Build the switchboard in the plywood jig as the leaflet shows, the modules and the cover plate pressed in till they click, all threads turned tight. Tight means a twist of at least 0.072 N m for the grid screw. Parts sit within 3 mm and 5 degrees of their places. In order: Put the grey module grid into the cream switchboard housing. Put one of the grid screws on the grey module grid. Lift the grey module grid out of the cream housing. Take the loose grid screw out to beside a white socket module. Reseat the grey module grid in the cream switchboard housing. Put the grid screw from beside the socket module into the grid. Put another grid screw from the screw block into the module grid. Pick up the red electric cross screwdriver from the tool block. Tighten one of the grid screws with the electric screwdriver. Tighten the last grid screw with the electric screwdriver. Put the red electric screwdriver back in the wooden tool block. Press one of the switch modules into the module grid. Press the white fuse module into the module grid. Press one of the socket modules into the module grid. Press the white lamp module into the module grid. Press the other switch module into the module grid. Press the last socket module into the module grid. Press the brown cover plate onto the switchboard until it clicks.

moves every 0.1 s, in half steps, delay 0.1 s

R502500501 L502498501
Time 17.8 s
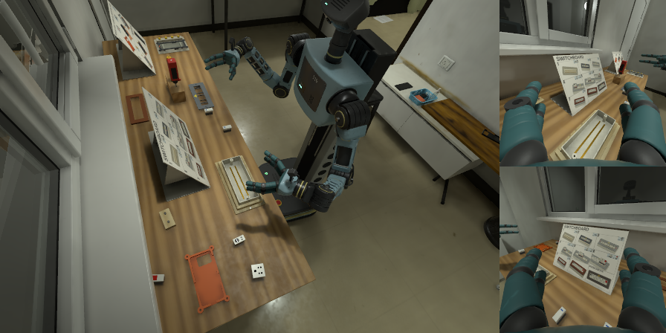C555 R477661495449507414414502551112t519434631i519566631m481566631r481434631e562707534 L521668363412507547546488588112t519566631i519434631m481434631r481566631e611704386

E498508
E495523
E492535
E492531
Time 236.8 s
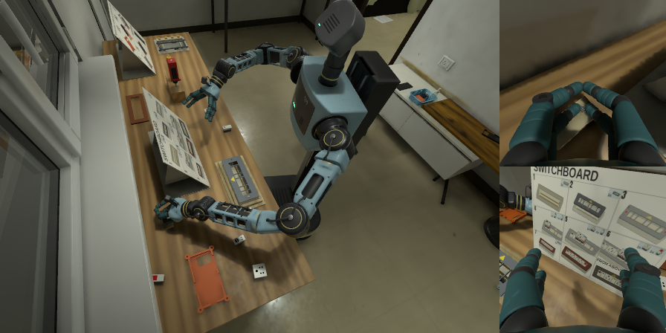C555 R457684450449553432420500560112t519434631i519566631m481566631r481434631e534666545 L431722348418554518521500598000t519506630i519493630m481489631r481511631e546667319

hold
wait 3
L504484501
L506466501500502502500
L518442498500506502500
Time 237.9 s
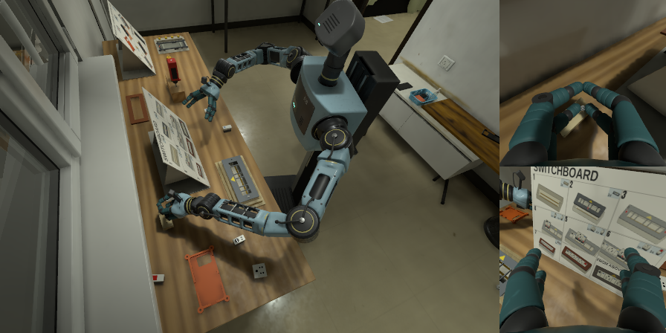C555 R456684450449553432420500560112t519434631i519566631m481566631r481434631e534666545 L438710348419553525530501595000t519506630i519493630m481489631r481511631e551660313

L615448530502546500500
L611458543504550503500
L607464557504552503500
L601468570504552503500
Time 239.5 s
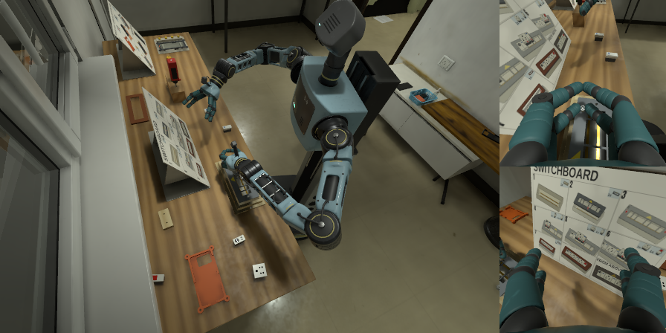C555 R457684450449553432420500560112t519434631i519566631m481566631r481434631e534666544 L493703406460555573587500549000t519506630i519493630m481489631r481511631e562653307

L520554543
L510540515
L503522505
hold
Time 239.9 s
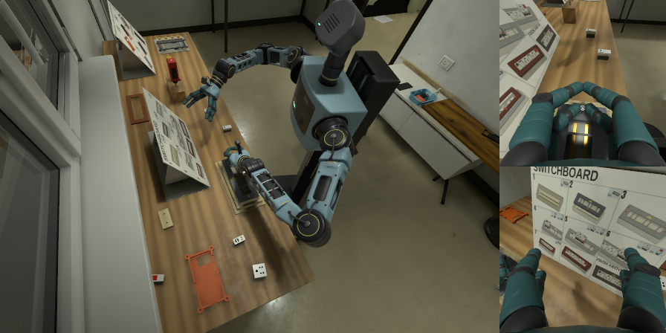C555 R457684450449553432420500560112t519434631i519566631m481566631r481434631e534666544 L496710414461554575588499547000t519506630i519493630m481489631r481511631e557661310

L502502500
hold
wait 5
L500502500
L498504500
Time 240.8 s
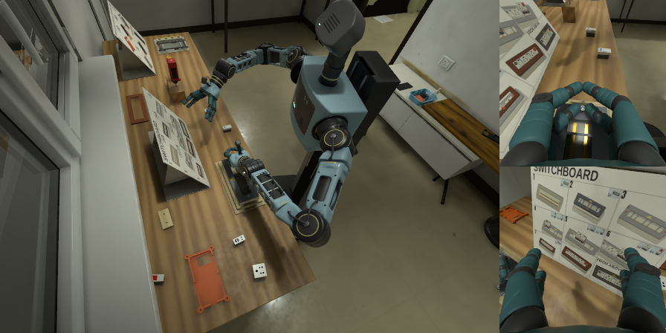C555 R457684450449553432420500560112t519434631i519566631m481566631r481434631e534666544 L496711414461554574588499547000t519506630i519493630m481489631r481511631e557661311

L498504500
L500504500
L502504500
L502506500
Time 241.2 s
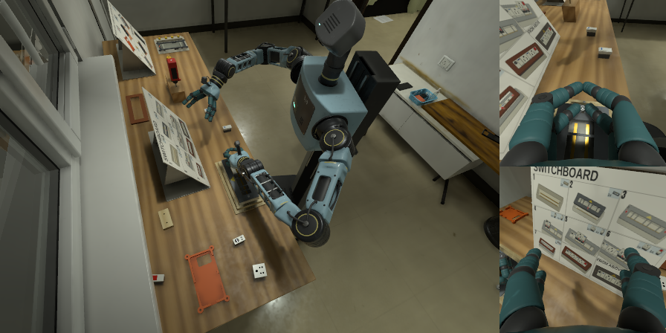C555 R457684450449553432420500560112t519434631i519566631m481566631r481434631e534666544 L495712414461554574589499547000t519506630i519493630m481489631r481511631e557661311

L502506500
L502506500
hold
hold
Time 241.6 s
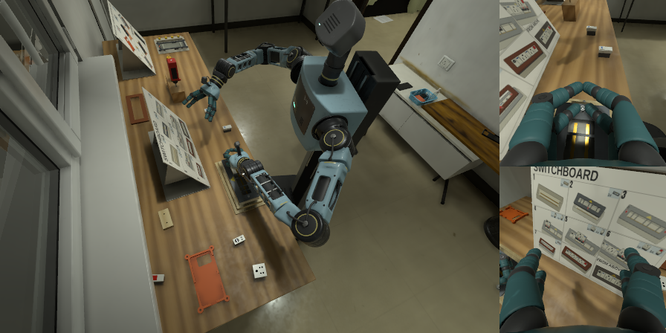C555 R457684450449553432420500560112t519434631i519566631m481566631r481434631e534666544 L495713414461554575589499547000t519506630i519493630m481489631r481511631e557662311

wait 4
L502500500
L502502500
L502504500
L502504500
L502504500
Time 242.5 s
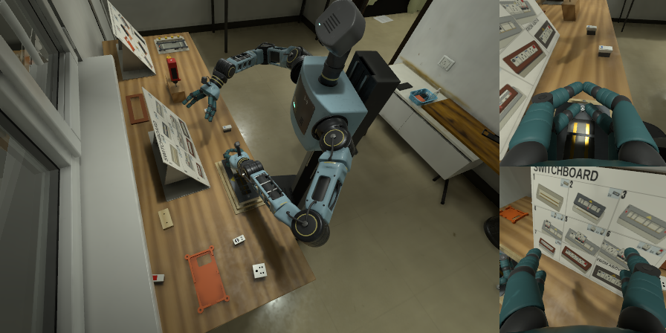C555 R457684450449553432420500560112t519434631i519566631m481566631r481434631e534666544 L496714414461554575589499547000t519506630i519493630m481489631r481511631e557662311

hold
L502502500
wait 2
Lt500499499i500502499m500504498r500496498
Lt500505500i500496500m500499499r500501499
Lt500511501i500489501m500493500r500507500
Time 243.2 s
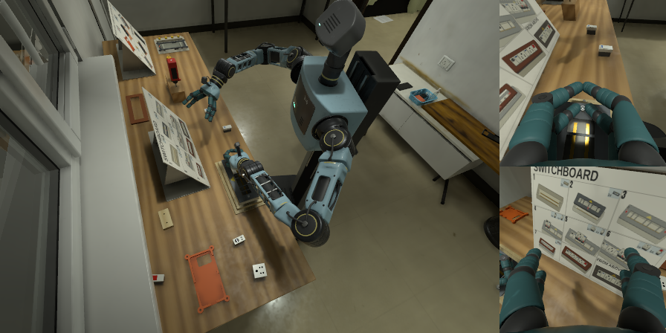C555 R457684450449553432420500560112t519434631i519566631m481566631r481434631e534666544 L496714414461554575589499547000t519506630i519493630m481489631r481511631e557662311

Lt500513501i500487501m500491500r500509500
Lm500490501r500510501
Lm500491501r500509500
Li500498500m500493501
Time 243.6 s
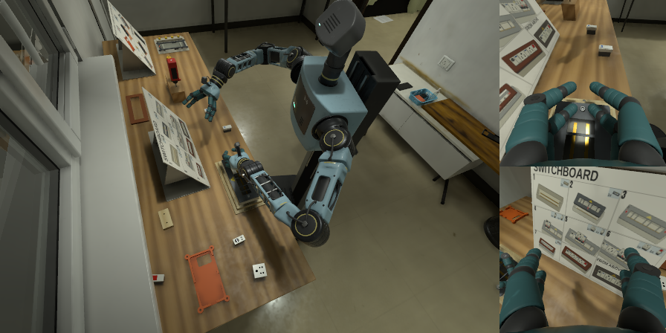C555 R457684450449553432420500560112t519434631i519566631m481566631r481434631e534666544 L496714414461554575589499547020t519519631i519482631m481483630r481517631e557662311

Lm500494501r500505500
Lr500500501
Lr500498501
Lr500497500
hold
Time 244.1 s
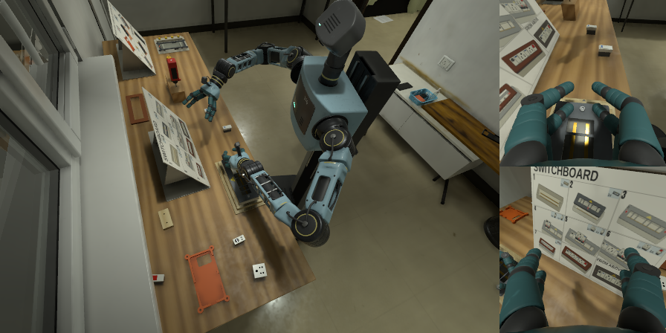C555 R457684450449553432420500560112t519434631i519566631m481566631r481434631e534666544 L496714414461554575589499547024t519520631i519480631m481478631r481522631e557662311

Lm500498500r500497499
Lm500499501
R501498504t500506500i500494500m500494500r500506500 L500498498t500506500i500494500m500493500r500504500
R498498526498504502500t500512500i500488500m500488500r500512500 L501476496t500517500i500483500m500480500r500517500
R494496556495510503500i500488500r500512500 L497452490m500477499
R494494590493516505500t500510499i500489499m500489499r500511499 L489436464m500487500
